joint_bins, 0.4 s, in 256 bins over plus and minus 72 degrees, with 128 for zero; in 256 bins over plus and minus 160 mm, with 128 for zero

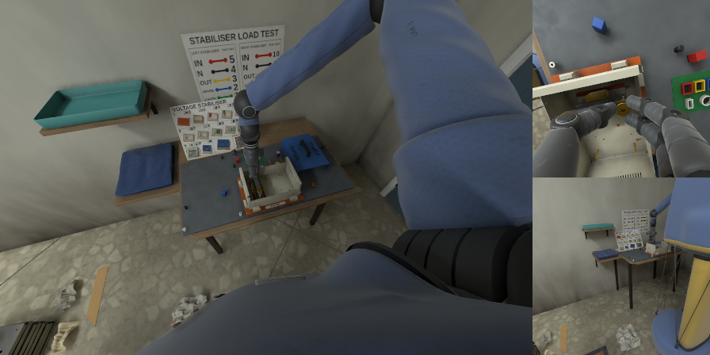R joints 109 26 -133 115 -52 2 -170, 662 -129 898, 0 0 -100, 96 -28 0, 12, tips 0 -18 176, 15 17 178, -15 15 177. Torso joints 765. Base. Head -17 53. Camera 129 -27 1572, 58 -18 -80, -30 -96 0

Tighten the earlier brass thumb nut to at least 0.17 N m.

123 132 137 127 120 126 163 0 128 131 127 128 126 127 128 126 127 127 128 128 128 128 128
